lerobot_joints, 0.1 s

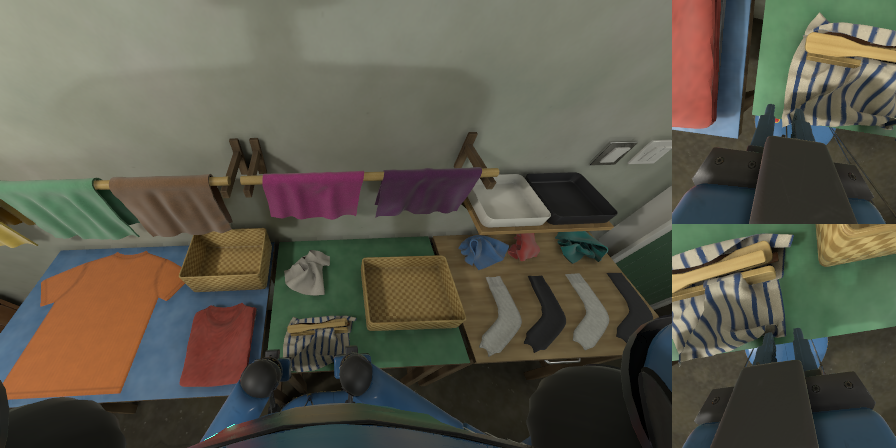R joints -55 -25 114 -15 -79 56, 263 -54 832, 31 0 -95, 0 -100 0, 28. L joints -27 -36 120 -9 -68 29, 265 155 832, 31 0 -95, 0 -100 0, 27. Torso joints 765. Base. Head -3 52. Camera 105 -4 1684, 62 -3 -78, -5 -100 0
{"right_j1.pos": -54.8, "right_j2.pos": -24.9, "right_j3.pos": 114.4, "right_j4.pos": -15.0, "right_j5.pos": -79.4, "right_j6.pos": 56.4, "right_grip.pos": 29, "left_j1.pos": -27.4, "left_j2.pos": -35.8, "left_j3.pos": 120.0, "left_j4.pos": -8.6, "left_j5.pos": -68.2, "left_j6.pos": 29.3, "left_grip.pos": 29, "t1.pos": 764.8, "forward.pos": 0.0, "left.pos": 0.0, "turn_left.pos": 0.0, "pan.pos": -3.0, "tilt.pos": 51.6}

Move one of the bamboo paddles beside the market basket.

{"right_j1.pos": -53.6, "right_j2.pos": -23.9, "right_j3.pos": 114.8, "right_j4.pos": -14.1, "right_j5.pos": -80.5, "right_j6.pos": 50.6, "right_grip.pos": 29, "left_j1.pos": -24.9, "left_j2.pos": -36.0, "left_j3.pos": 121.0, "left_j4.pos": -7.8, "left_j5.pos": -68.7, "left_j6.pos": 26.6, "left_grip.pos": 29, "t1.pos": 764.9, "forward.pos": -0.1, "left.pos": 0.0, "turn_left.pos": 0.0, "pan.pos": -3.0, "tilt.pos": 51.6}
